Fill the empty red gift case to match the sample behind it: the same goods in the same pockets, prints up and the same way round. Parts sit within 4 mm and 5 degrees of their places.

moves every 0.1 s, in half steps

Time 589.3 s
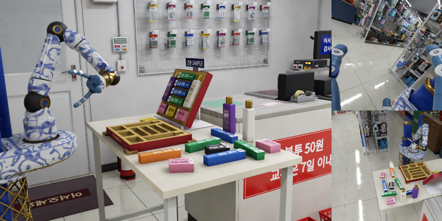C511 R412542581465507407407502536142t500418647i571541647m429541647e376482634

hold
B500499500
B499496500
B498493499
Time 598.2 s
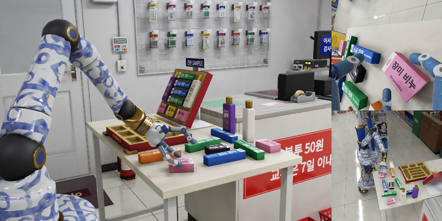C511 R512595518576565503435576497088t500448647i545526647m455526647e430493474

R504520501
R502514501
R502508499
hold
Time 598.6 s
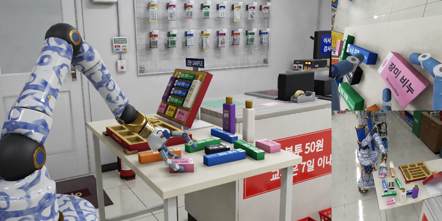C511 R513598518576565503435576498088t500448647i545526647m455526647e430495477

hold
hold
Ri486492500m514492500
hold
hold
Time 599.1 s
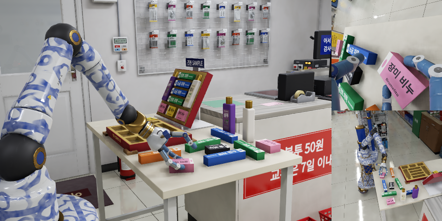C511 R513598518576565503435576498072t500448647i535520647m466520647e430495477

hold
Ri494496499m505497499
Ri491495498m507496498
Ri488494498m510495498
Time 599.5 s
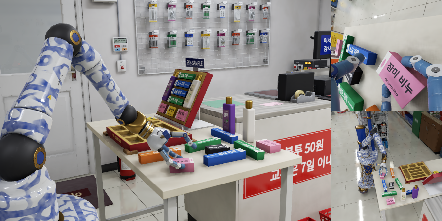C511 R513598518576565503435576497069t500448647i533517647m466518647e430495477

Ri486495497m512495497
Ri485496496m515496497
Ri484498496m517497496
hold
hold
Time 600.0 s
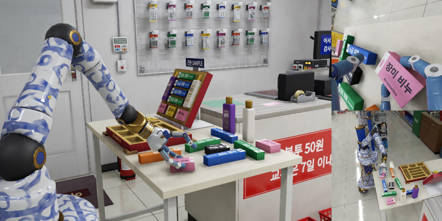C511 R513598518576565503435576497068t500448647i532516647m466517647e430495477

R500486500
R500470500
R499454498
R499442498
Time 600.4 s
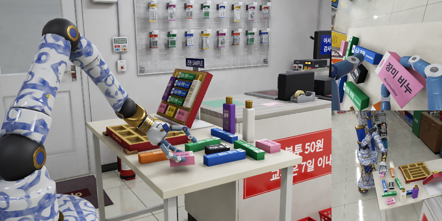C511 R513591518576565503435576497068t500448647i532516647m466517647e430492473

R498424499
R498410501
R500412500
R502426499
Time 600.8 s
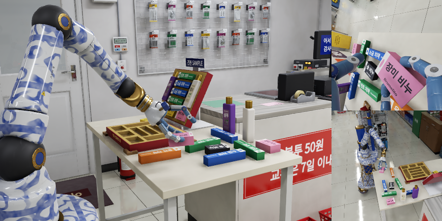C511 R512573518576565503436576498068t500448647i532516647m466517647e429485462

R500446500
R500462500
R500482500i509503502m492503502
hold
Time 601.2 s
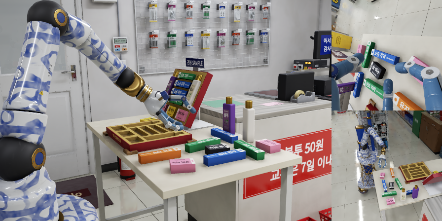C511 R513566518576564503436577497055t500448647i522516645m477515645e428483458

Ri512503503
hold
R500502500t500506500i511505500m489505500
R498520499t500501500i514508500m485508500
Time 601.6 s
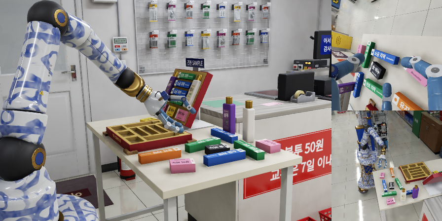C511 R512567518577564503436577498069t500450647i534520647m466520646e428483458

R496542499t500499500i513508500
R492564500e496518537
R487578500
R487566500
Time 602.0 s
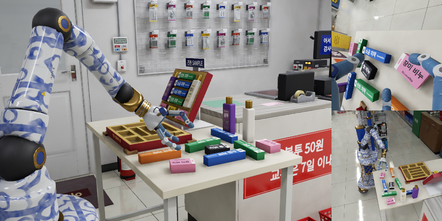C511 R511579518576564503436576497087t500448647i544526647m456526646e428486465

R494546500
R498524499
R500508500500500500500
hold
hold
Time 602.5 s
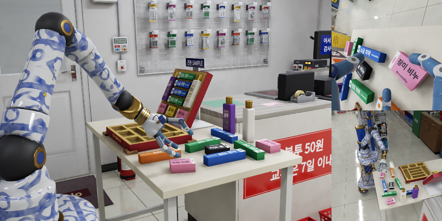C511 R510586518576564503436576498087t500448647i544526647m456526646e428489469

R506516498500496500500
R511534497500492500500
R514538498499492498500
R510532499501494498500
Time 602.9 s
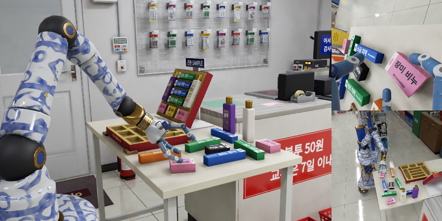C511 R512591518576564506436577495087t500448647i545526647m456526646e429491472

R506530498502496499500
R506526498
R504520501
R504514501
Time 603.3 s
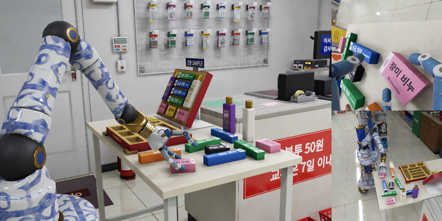C511 R513597518576564507436577494087t500448647i545526647m456526646e429494475

R502508501
R500502500
hold
hold
Ri491495500m509495500
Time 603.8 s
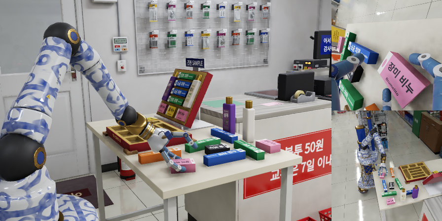C511 R513598518576564508436577494087t500448647i545526647m456526646e430495476

Ri486492500m513492500
hold
hold
Ri494496499m505498500
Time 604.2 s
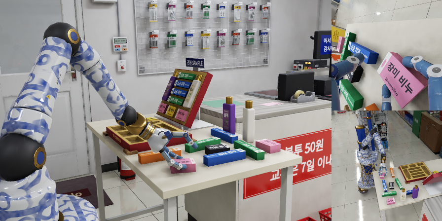C511 R513598518576564508436577494071t500448647i534520647m466519647e430495476

Ri492495499m508497500
Ri490494498m511496500
Ri488495497m513495498
Ri487496497m516495497
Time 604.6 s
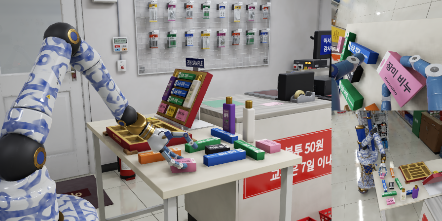C511 R513598518576564508436577494068t500448647i533516647m467518648e430495476

Ri485499496m517496495
Ri483500495m516498495
hold
R500496500
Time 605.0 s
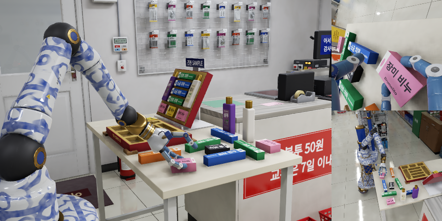C511 R513598518576564508436577494068t500448647i533517647m467517647e430495476

R500486500
R500472500
R499456498
R499444498
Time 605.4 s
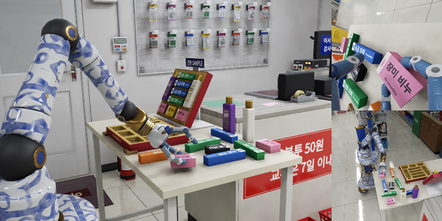C511 R513593518576564508436577494068t500448647i532518646m467518647e429492472

R499424498
R499410498498500501500
R499414498
R500424500
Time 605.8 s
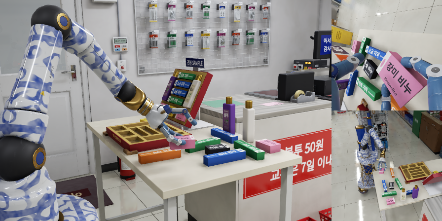C511 R513575518576564508436577493068t500448647i532518646m467517647e428484461

R500444500
R500462500
R500482500500500500500
R500494500
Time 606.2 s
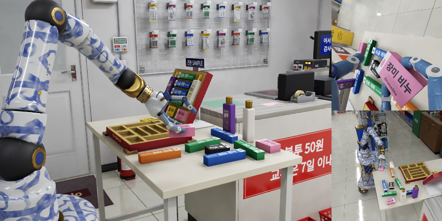C511 R513566518576564508436577493068t500448647i532518646m467517647e427482456

hold
hold
hold
B501498502
B503494506
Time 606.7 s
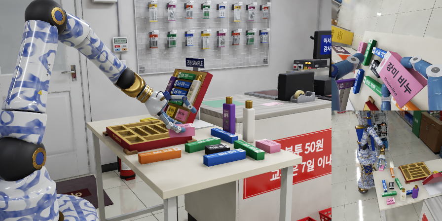C511 R513566518577564508437577493068t500448647i532518646m467517647e427482456

B505489511
B507485515
B510481519
B512477523
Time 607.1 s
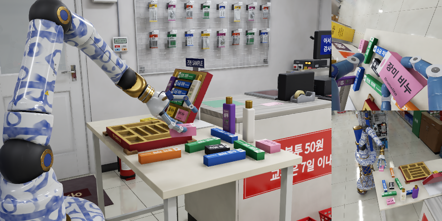C511 R515566518576564512437577490068t500448647i532518646m467517647e431482453

B514473527
B516469532
B519466536
B521462539
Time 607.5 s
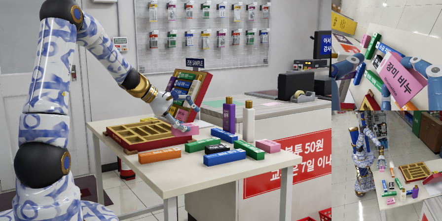C511 R516566520575564518438577485068t500448647i532518646m467517647e440482447

B523458542
B524455546
B526451550
B528449552
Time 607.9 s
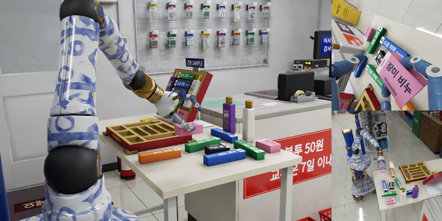C511 R520566523571564530441577475068t500448647i532518646m467517647e454482440

B530446555
B531445557
B532443559
B534440562
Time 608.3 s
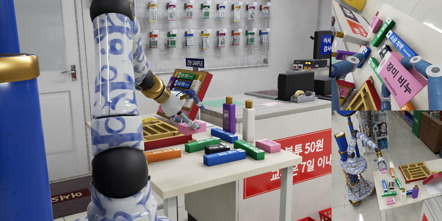C511 R523566527565564542446577465068t500448647i532518646m467517647e472482434

B535438564
B536437565
B536437566
B537435568
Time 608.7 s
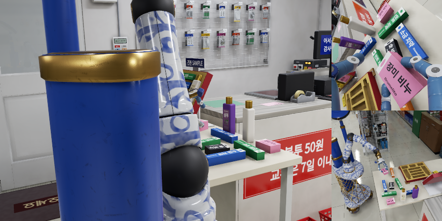C511 R526566532555564554454577455068t500448647i532518646m467518647e494482431

B537436566
B538435568
B537435568
B537435568
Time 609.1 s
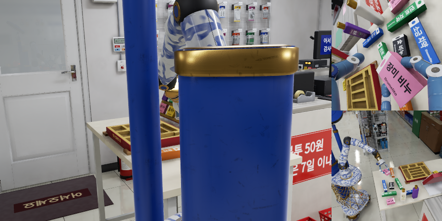C511 R528566538543564564464577447068t500448647i532518646m467518647e517482432

B537435567
B537435567
B535438564
B534439563
